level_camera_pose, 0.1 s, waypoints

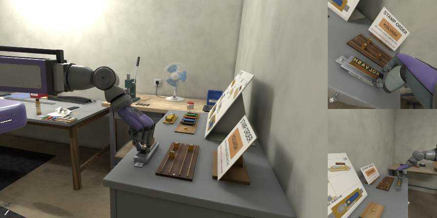R -55 267 573, 0 100 0, 94 -1 -34, 0, tips 15 37 121, 16 65 123, 7 32 70, -8 29 64, -17 31 56. Base. Camera 1260, 1 24 97, 100 -4 0
R486567393500600500594499466000t500500500i500500500m500500500r500500500l500500500 B500500500

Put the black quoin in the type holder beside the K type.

R486567393501600500594499467016t500485500i499509500m500502510r501501506l500500506 B499500500
